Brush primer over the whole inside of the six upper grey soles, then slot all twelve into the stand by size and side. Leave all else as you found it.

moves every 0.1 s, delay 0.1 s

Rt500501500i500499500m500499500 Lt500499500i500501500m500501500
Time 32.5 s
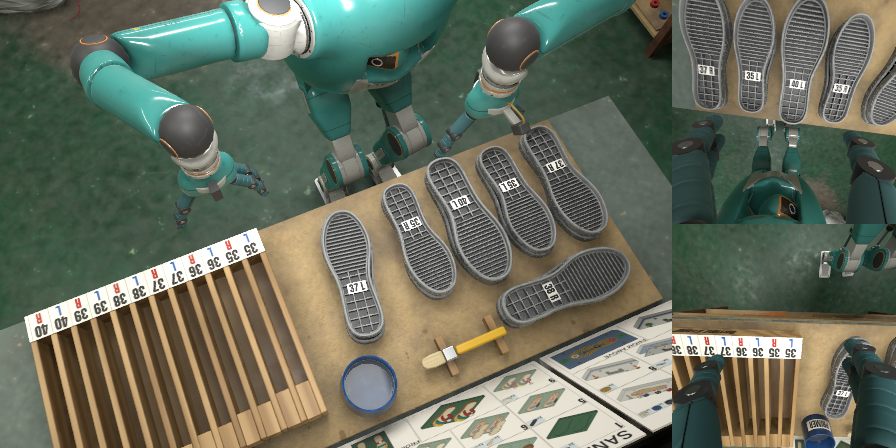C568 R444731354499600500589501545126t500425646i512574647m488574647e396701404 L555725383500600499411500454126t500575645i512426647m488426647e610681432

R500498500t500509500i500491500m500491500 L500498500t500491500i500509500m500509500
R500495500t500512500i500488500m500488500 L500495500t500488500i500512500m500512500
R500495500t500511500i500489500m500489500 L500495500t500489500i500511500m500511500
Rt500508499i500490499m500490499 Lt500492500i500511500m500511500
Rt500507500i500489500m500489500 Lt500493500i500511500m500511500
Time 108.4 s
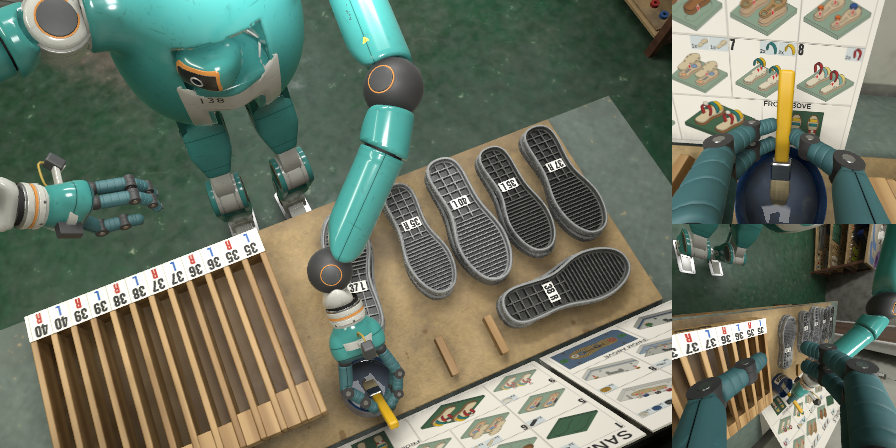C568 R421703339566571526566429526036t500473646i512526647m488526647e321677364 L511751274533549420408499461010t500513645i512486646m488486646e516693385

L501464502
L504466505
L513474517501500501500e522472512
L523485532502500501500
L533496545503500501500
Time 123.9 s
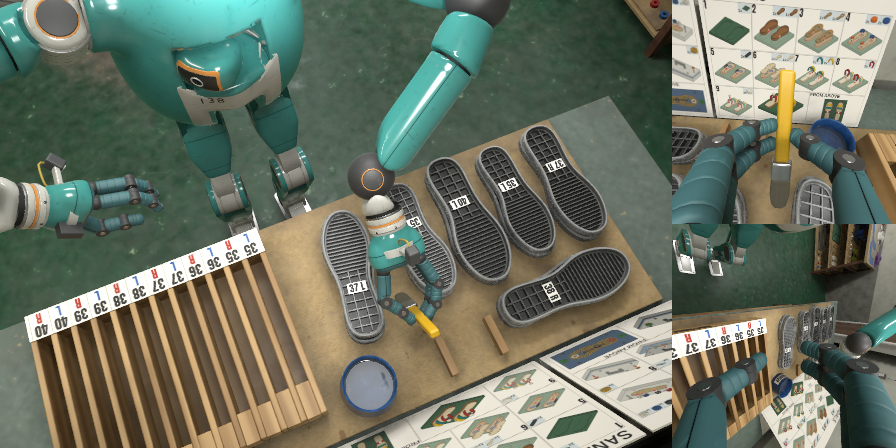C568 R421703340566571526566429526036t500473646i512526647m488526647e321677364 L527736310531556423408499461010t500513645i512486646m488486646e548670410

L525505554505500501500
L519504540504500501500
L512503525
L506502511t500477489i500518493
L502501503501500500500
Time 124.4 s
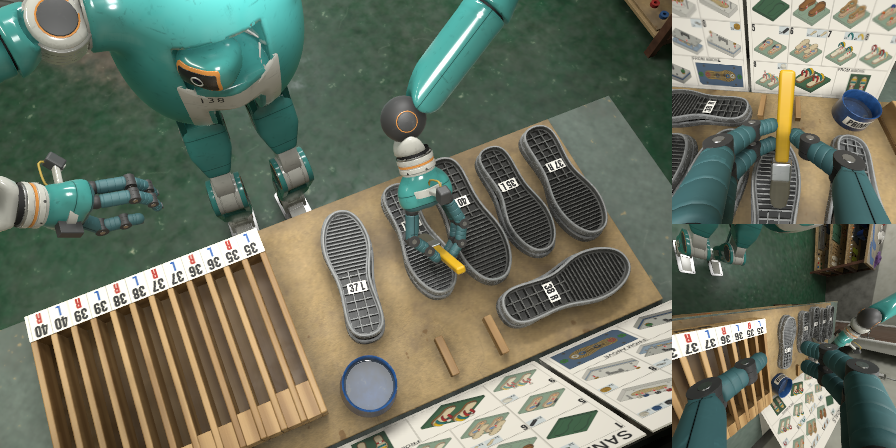C568 R421703340566571526566429526036t500473646i512526647m488526647e321677364 L538738336530562427408499461010t500513645i512486646m488486646e561668431

hold
hold
L498507503e499500498
L496514506500501499500
L496519507
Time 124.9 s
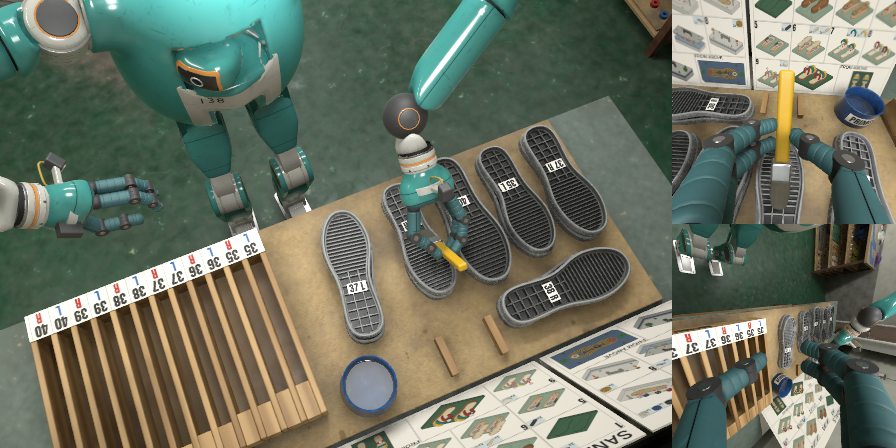C568 R421703340566571526566429527036t500473646i512526647m488526647e321677364 L538740337530562427408499462010t500513645i512486646m488486646e561668431

L497522505
L498520502
L500518499
L504512487
L508506474e493503484
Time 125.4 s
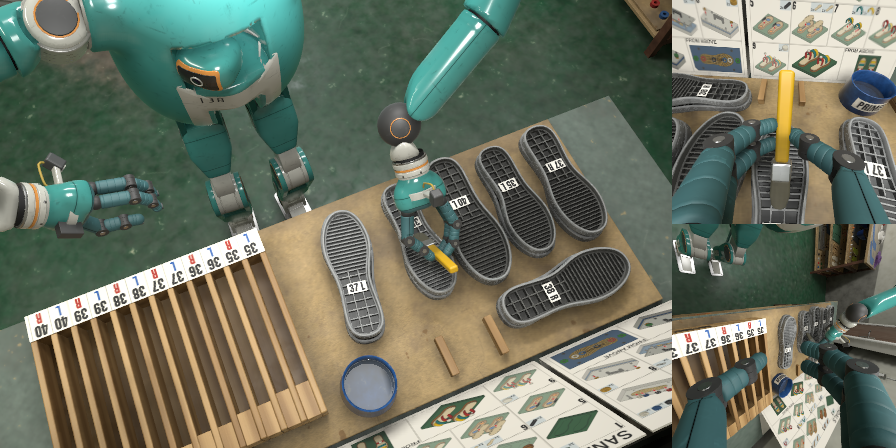C568 R421703340566571526566429526036t500473646i512526647m488526647e321677364 L537749338530562427407500462010t500513645i512486646m488486646e561674428

L508502467499500500500e490501480
L506500465
L507499466
L510498471
L507493486
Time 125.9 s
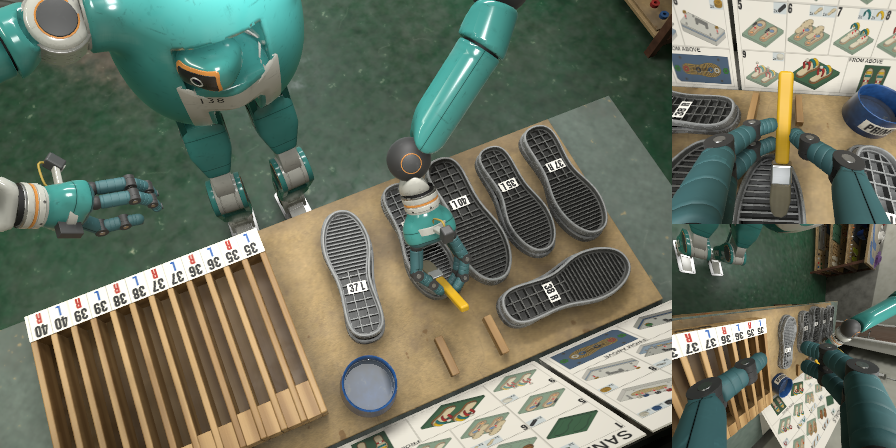C568 R421703340566571526566429526036t500473646i512526647m488526647e321677364 L541751320530562427407500462010t500513645i512486647m488486646e555676417

L500486504
L490485530e509485520
L483489553e514487530
L478494567e517490537
L477497571e515496536
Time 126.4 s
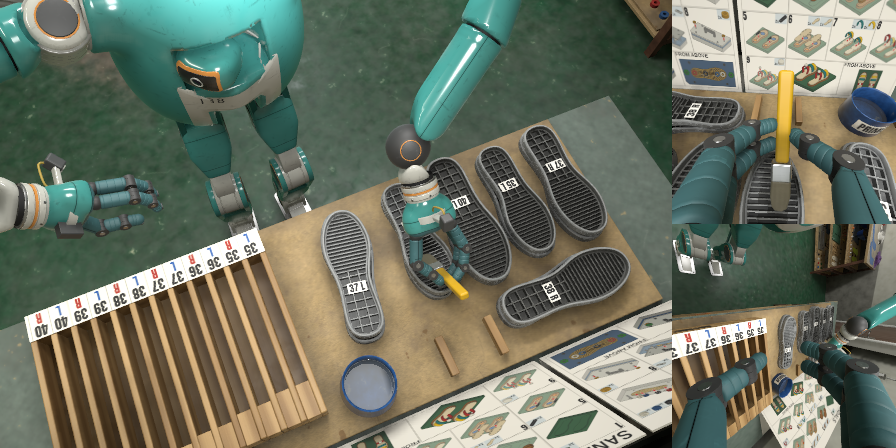C568 R421703339566571526566429526036t500473646i512526647m488526647e321677364 L539745330530562427407500462010t500513645i512486646m488486646e559671425

L479502565e512501529
L483508553e509506520
L489513533
L494515514
L494513501
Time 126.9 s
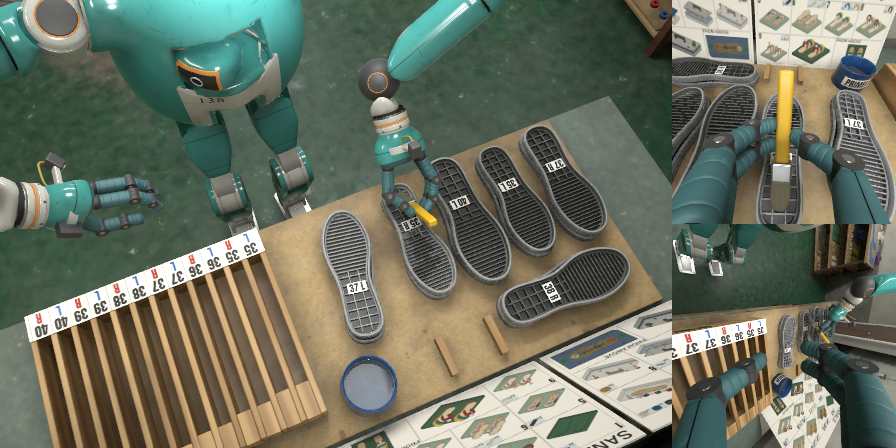C568 R421703340566571526566429527036t500473646i512526647m488526647e321677364 L528748360529561427407499462010t500513645i512486646m488486646e564674437

L492505494
L495501489
L501500484
L508500475i500519491e495496490
L514500466
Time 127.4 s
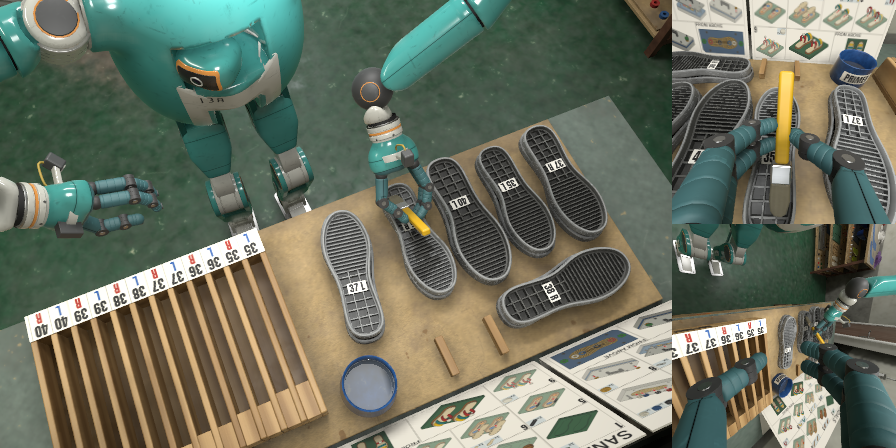C568 R421703340566571526566429526036t500473646i512526647m488526647e321677364 L527750356529562427407499462010t500513645i512486647m488486646e563675432

L515500462
L514500462
L511501461e491500481
L509501460
L510501461
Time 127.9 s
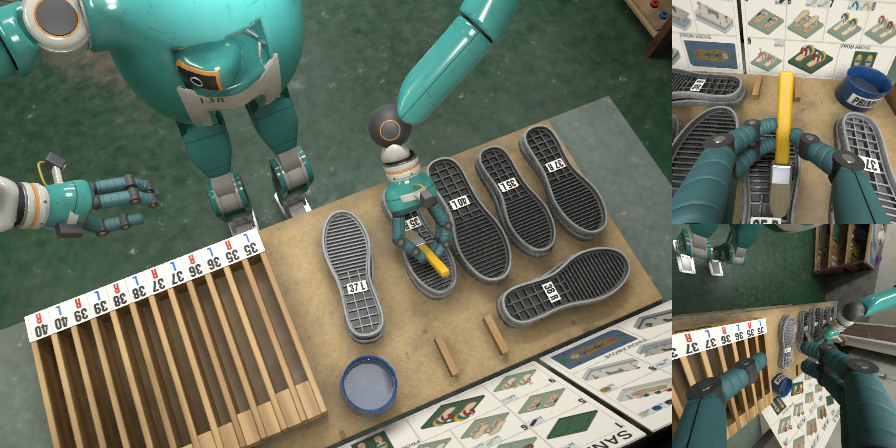C568 R421703340566571526566429526036t500473646i512526647m488526647e321677364 L534751336529562427407499462010t500513645i512486647m488486646e559674425

L513500463
L514501470
L515500477e494500491
L516500482
L516500485
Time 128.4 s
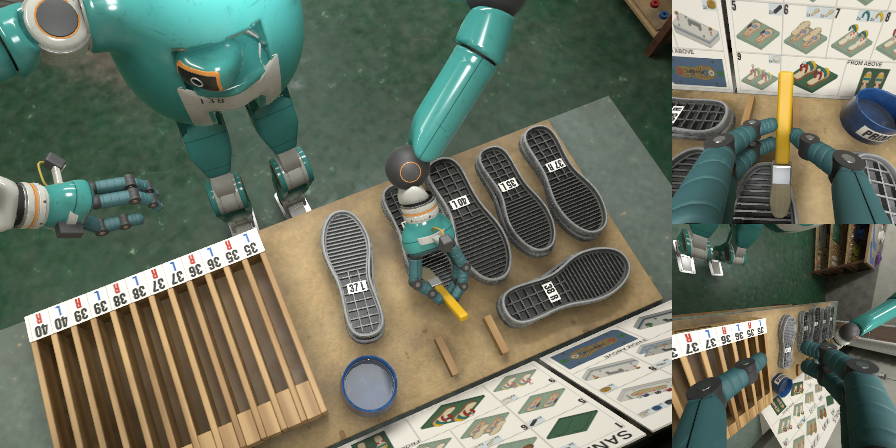C568 R421703340566571526566429526036t500473646i512526647m488526647e321677364 L541751318529562427407500462010t500513645i512486647m488486646e555676416

L516501491
L514500496
L513500503
L511500509
L507500514
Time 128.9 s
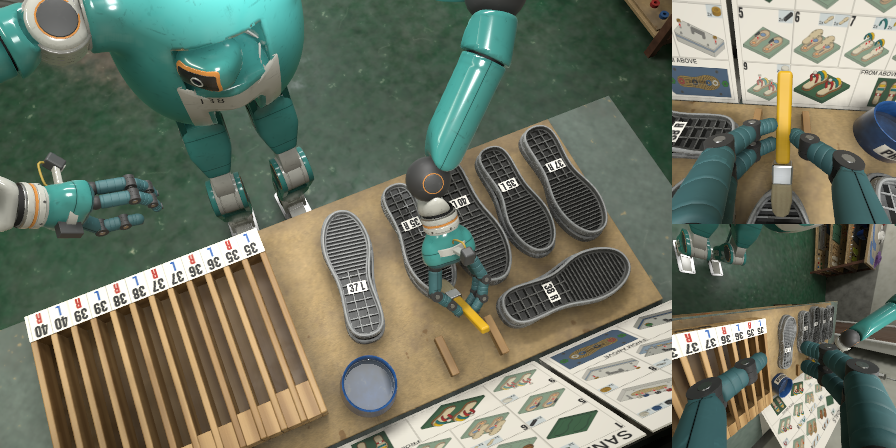C568 R421703340566571526566429526036t500473646i512526647m488526647e321677364 L549751315530562427407500462010t500513646i512486647m488487646e556676418

L503499516
L501491513
L499483508e501486508
L495483508
L489488514
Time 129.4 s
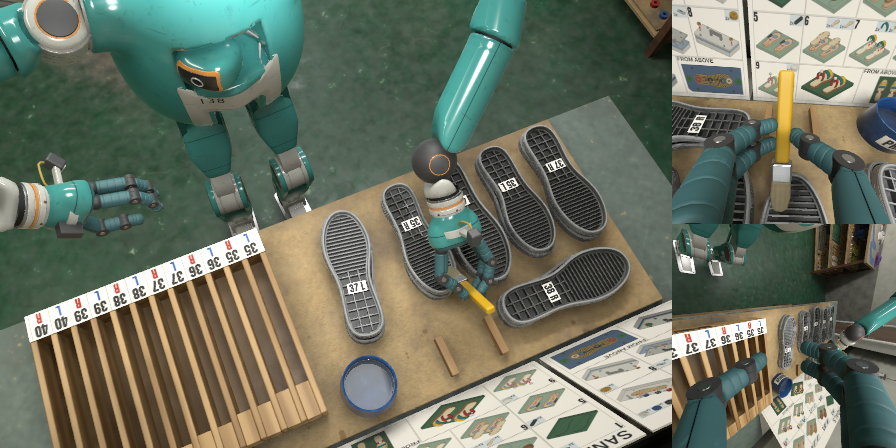C568 R421703340566571526566429526036t500473646i512526647m488526647e321677364 L550747321530561427407500462010t500513646i512486646m488486646e558673423

L480488526
L474483533
L477485530e503488515
L484490520
L493495509
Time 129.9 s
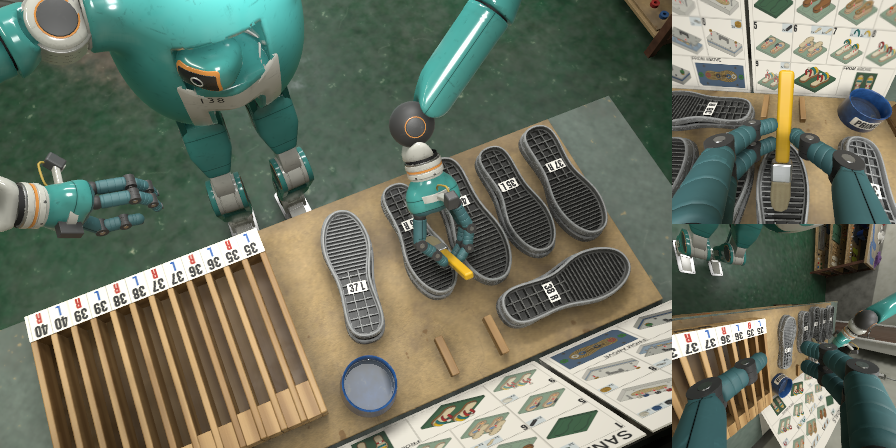C568 R421703340566571526566429526036t500473646i512526647m488526647e321677364 L540739334530561427407499462010t500513646i512486646m488486646e560668430

hold
hold
L500500500
L499500502
L496503511499500499500
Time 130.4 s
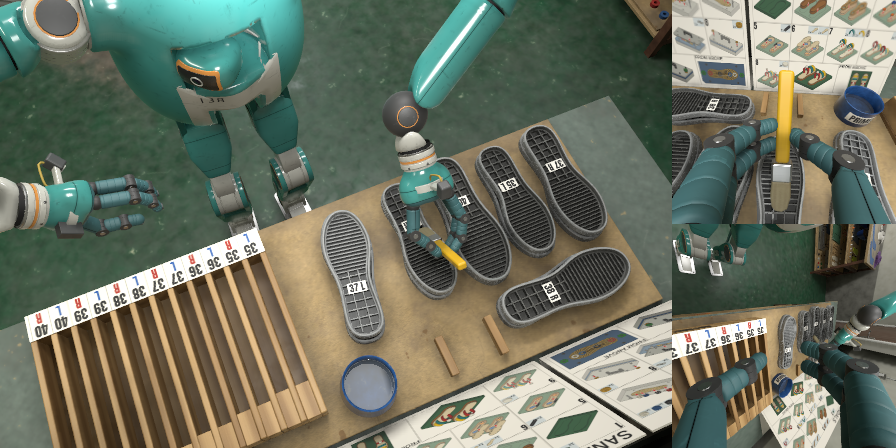C568 R421703340566571526566429526036t500473646i512526647m488526647e321677364 L538738337530561427407500462010t500513646i512486646m488486646e560666432

L491506523498500499500
L486510536
L482513544e507507513
L483515542e505507509
L486516534500500499500
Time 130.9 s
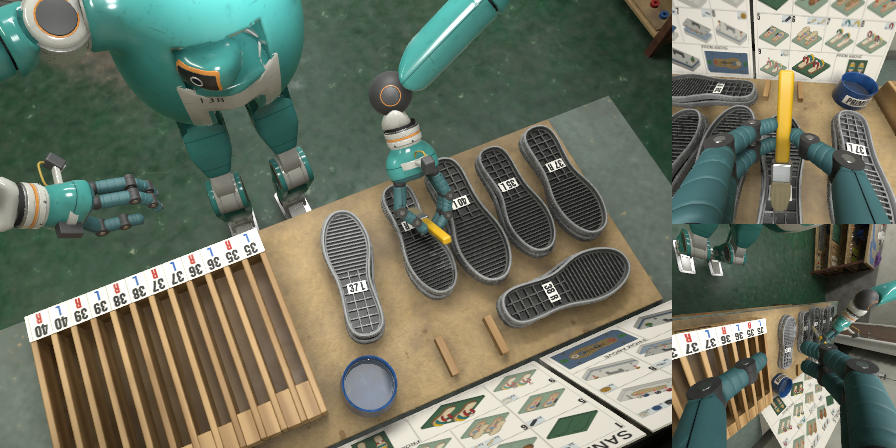C568 R421703340566571526566429526036t500473646i512526647m488526647e321677364 L533742351530560426407500462010t500513646i512486646m488486646e563669437

L492513519
L496513507e504516499
L497512501e510534508
L501510501e513542518
L509505502e510528522
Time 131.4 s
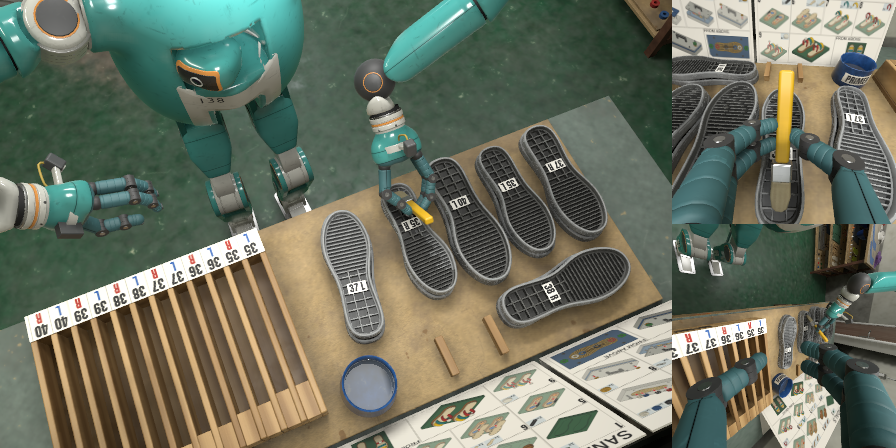C568 R421704339566571526566429526036t500473646i512526647m488526647e321677364 L528749360530559426407500462010t500513646i512486646m488486646e566679438

L512502501t500477488i500519490m500516493e506511518
L512500494
L511500485500500500500
L511500473
L512500464
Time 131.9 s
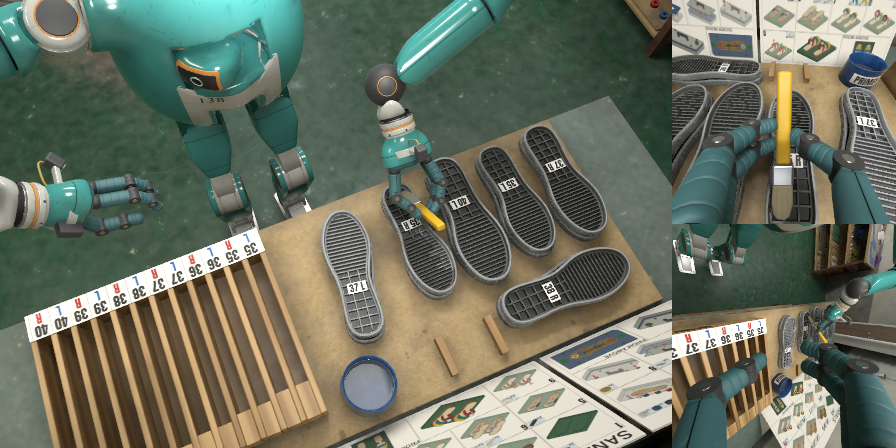C568 R421703340566571526566429526036t500473646i512526647m488526647e321677364 L533751358531560426408500462010t500513646i512486646m488487645e569686445

L513500461
L515500462
L520501464499500500500e495500485
L523502466e495499486
L523501466
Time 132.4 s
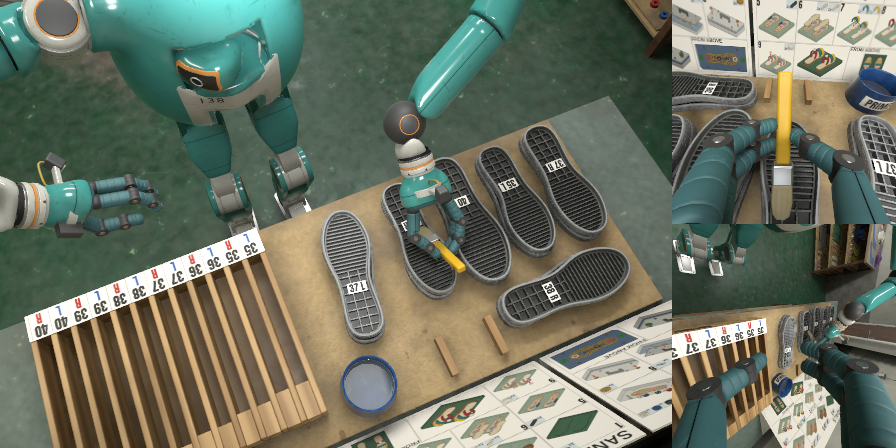C568 R421703340566571526566429527036t500473646i512526647m488526647e321677364 L543751336531560426408500462010t500513646i512486646m488487645e566687434

L519501467
L512499470
L506500474
L502500477
L499500480
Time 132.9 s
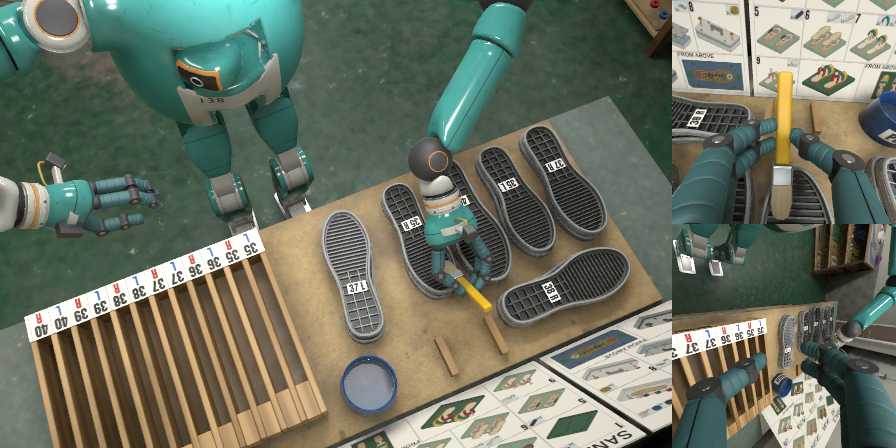C568 R421703340566571526566429526036t500473646i512526647m488526647e321677364 L550751320531560426407500462010t500513646i512486646m488486645e562689426

L496501484
L492501488
L488500495e495499492
L486500501
L485500507
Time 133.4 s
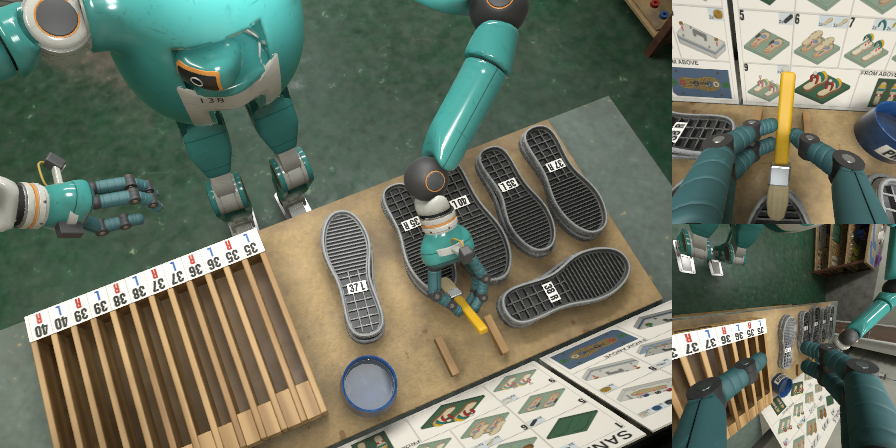C568 R421703340566571526566429527036t500473646i512526647m488526647e321677364 L546751314531560426407500462010t500513645i512486646m488485646e559689420

L487499509
L491490507
L495482504
L498478501
L497480495499500500500
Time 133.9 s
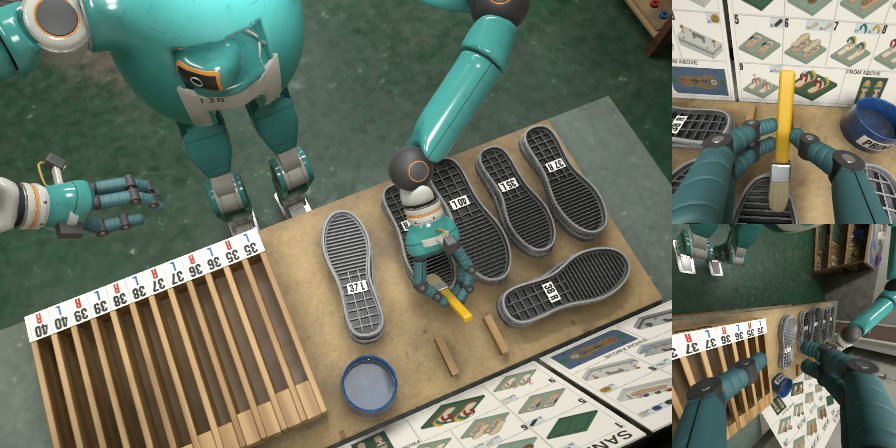C568 R421703339566571526566429526036t500473646i512526647m488526647e321677364 L541747317531559426407500462010t500513645i512486646m488486646e559688421

L488482482498500500500
L478484469497500499500e482497472
L469489458496500498500e473502462
L464493451495500497500e465508457
L463493449494500497500e460511457
